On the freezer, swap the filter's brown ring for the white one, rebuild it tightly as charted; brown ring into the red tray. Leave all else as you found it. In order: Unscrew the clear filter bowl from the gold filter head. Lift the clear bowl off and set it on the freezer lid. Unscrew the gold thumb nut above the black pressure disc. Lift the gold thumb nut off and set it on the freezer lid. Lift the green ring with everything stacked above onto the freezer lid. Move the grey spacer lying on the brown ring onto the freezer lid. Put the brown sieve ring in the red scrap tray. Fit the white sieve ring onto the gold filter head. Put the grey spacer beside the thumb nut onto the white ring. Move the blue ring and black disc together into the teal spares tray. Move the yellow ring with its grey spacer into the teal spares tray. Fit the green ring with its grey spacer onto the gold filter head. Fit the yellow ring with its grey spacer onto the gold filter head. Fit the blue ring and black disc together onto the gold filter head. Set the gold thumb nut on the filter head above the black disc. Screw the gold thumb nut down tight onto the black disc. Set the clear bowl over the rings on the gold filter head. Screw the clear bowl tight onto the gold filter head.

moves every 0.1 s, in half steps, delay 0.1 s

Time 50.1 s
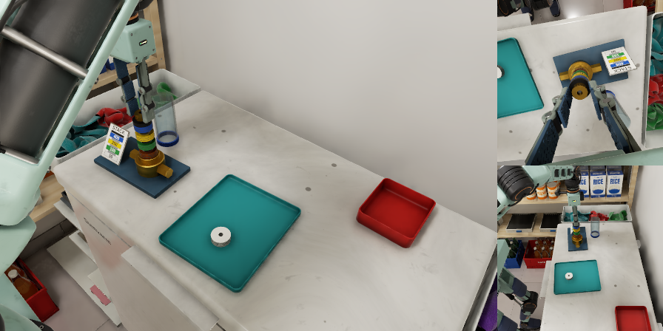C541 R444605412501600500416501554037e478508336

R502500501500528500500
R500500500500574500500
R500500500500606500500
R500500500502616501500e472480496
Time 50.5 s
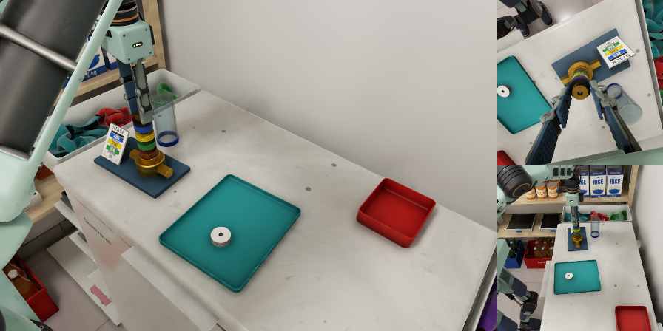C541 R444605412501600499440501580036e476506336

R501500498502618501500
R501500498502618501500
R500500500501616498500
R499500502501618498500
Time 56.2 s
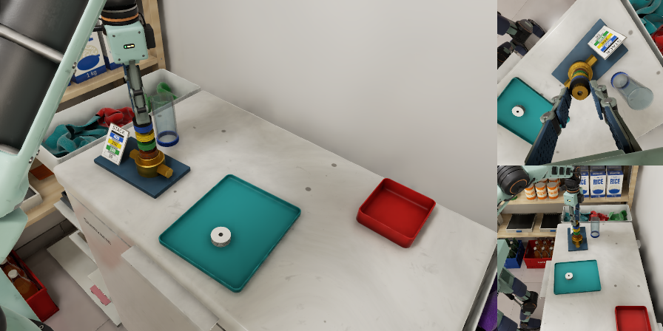C541 R444605412501600500469501595036e473504335

R502500501500618500500
R500500500502616499500
R500500500502616499500e472486496
R500500500500616500500
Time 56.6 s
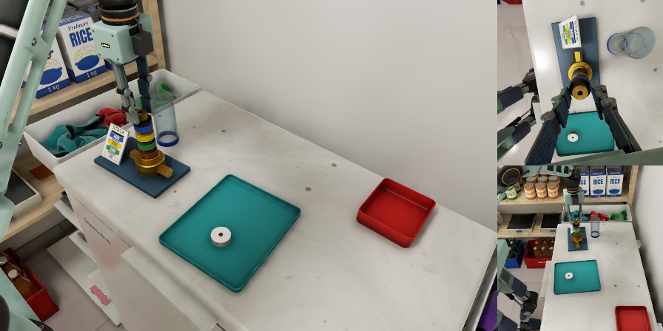C541 R444605412501600500553500585036e465500335

R502500501500618500500
R500500500500618500500
R498500499502618499500
R500500500502618499500
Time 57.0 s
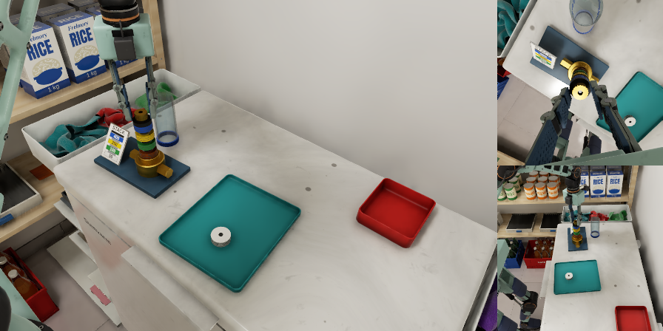C541 R444605412500600499599500513036e459497334

R500500500500618500500
R500498500500618500500
R500500500500618500500
R500500500502616499500
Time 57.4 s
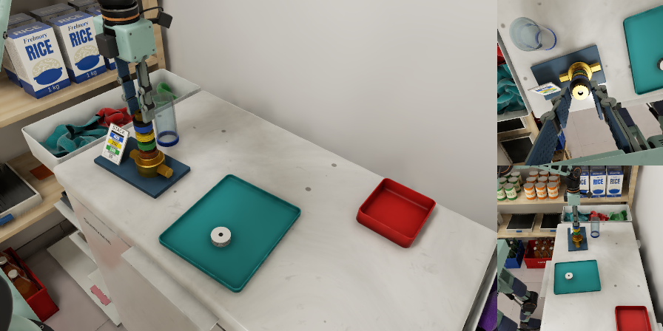C541 R444605412500600499573499432036e452496334

R500500500502616499500
R500500500500618500500
R500500500500618500500
R500500500501618498500e479498500
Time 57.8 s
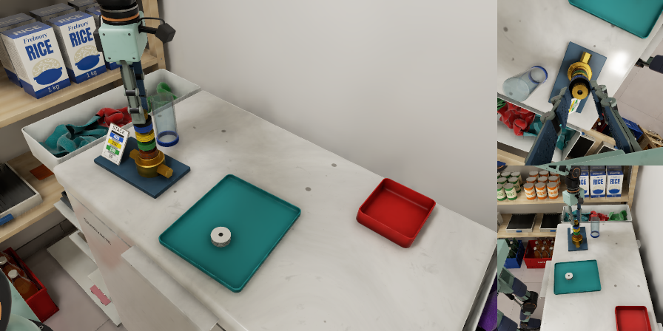C541 R444605412500600499495499400036e446495334

R500500500501610498477
R500500500500570500500
R500500500500526500500
hold
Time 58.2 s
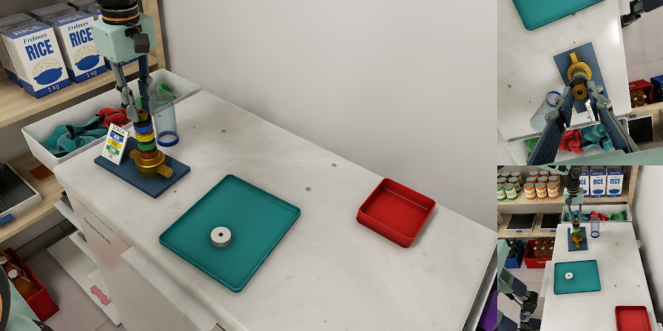C541 R444605412500600499436500423024e442494335

hold
hold
R500500500500490500500
R500500500500450500500
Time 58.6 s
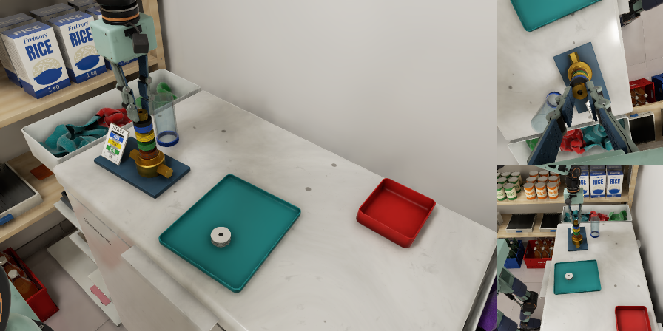C541 R444605412501600499436500423023e441494335

R501500498500408500500
R500500500500388500500
R500500500500382500500
R500500500498382501500
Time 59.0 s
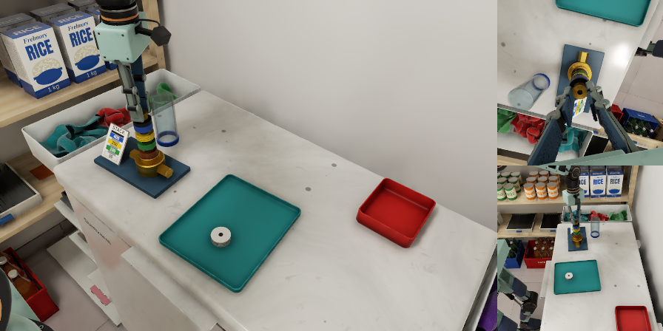C541 R444605412501600500498500400023e445494334

R500500500498382501500
R500500500498382499500
R500500500498382499500
R499500502498382499500
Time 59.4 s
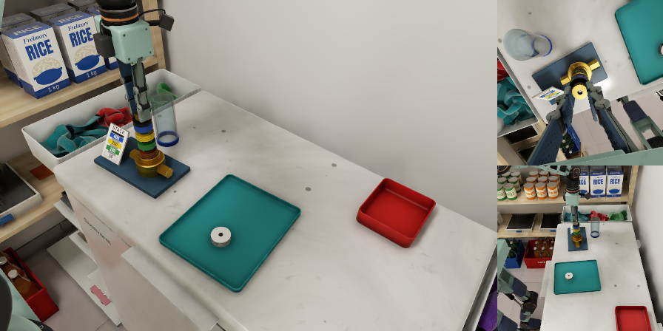C541 R444605412501600500576499435023e451495334

R499500502498382499500
R499500502498382499500e537512502
R499500502498382499500
R499500502498382501500
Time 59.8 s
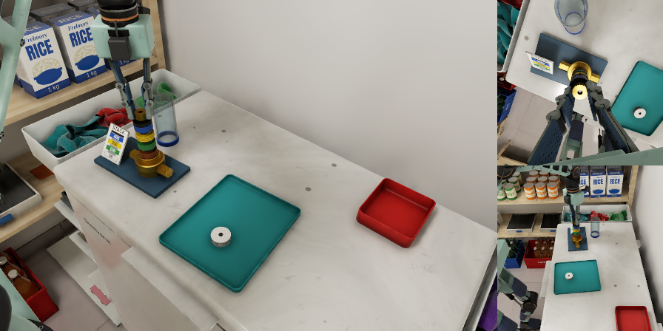C541 R444605412501600500599499517023e457497334

R499500502498382501500
R498500501498382501500
R498500501499382502500
R498500501498384501500
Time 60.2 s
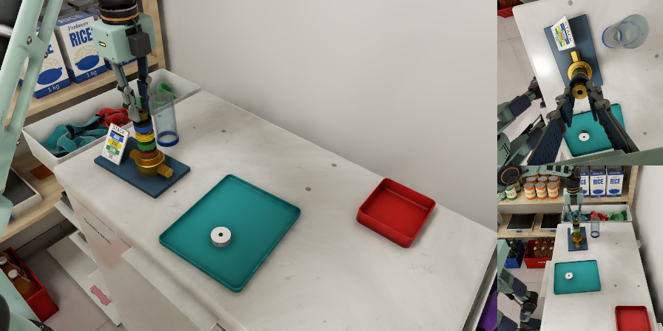C541 R444605412501600499550500587023e464499334

R498500501498382501500
R498500499498380501500e542524506
R498500499498382501500
R498500499498384501500
